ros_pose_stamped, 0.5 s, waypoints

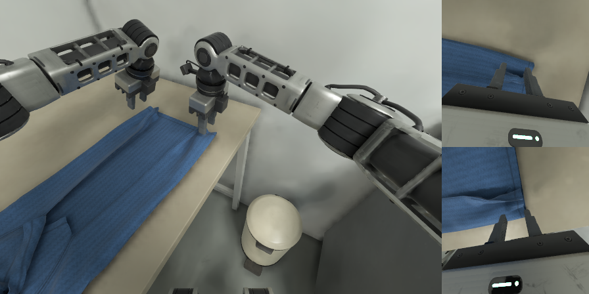R 532 40 492, 6 12 -99, 87 -49 0, 37. L 616 256 515, 21 39 -90, 87 -50 -1, 37. Base. Head 0 48. Camera 119 0 857, 67 0 -74, 0 -100 0
right_pose: {position: {x: 0.5322, y: 0.0396, z: 0.4918}, orientation: {x: -0.860, y: -0.506, z: -0.059, w: 0.036}}
right_gripper: {position: 0.0371}
left_pose: {position: {x: 0.6164, y: 0.2560, z: 0.5148}, orientation: {x: -0.844, y: -0.487, z: -0.194, w: 0.117}}
left_gripper: {position: 0.0372}
base: {forward: 0.0000, left: 0.0000, turn_left: 0.000}
head: {pan: 0.000, tilt: 0.839}

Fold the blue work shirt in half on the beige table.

right_pose: {position: {x: 0.5318, y: 0.0394, z: 0.4757}, orientation: {x: -0.860, y: -0.506, z: -0.059, w: 0.036}}
left_pose: {position: {x: 0.6489, y: 0.2535, z: 0.4765}, orientation: {x: -0.836, y: -0.497, z: -0.199, w: 0.118}}
base: {forward: 0.0001, left: 0.0000, turn_left: 0.000}
